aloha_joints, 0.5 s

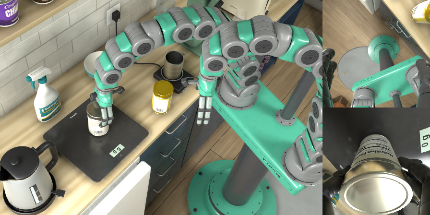R joints 9 11 1 17 -1 24 -98, 695 -326 1015, 17 -1 -99, 4 100 0, 68, tips 0 -44 145, 12 40 146, -12 42 147. L joints -29 5 -6 16 11 35 93, 427 -90 1182, 0 0 -100, -52 -85 0, 126, tips 0 75 145, 12 -74 147, -12 -74 147. Camera 1082 460 2251, -40 -45 -80, -83 56 9
[-0.510, 0.080, -0.096, 0.271, 0.192, 0.603, 1.626, 1.00, 0.000, 0.075, 0.145, 0.012, -0.074, 0.147, -0.012, -0.074, 0.147, 0.155, 0.192, 0.022, 0.289, -0.016, 0.412, -1.714, 0.54, 0.000, -0.044, 0.145, 0.012, 0.040, 0.146, -0.012, 0.042, 0.147]

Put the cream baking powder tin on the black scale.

[-0.510, 0.080, -0.096, 0.271, 0.192, 0.603, 1.626, 1.00, 0.000, 0.075, 0.145, 0.012, -0.074, 0.147, -0.012, -0.074, 0.147, 0.154, 0.191, 0.023, 0.295, -0.016, 0.404, -1.712, 0.43, 0.000, -0.019, 0.140, 0.012, 0.020, 0.143, -0.012, 0.021, 0.144]
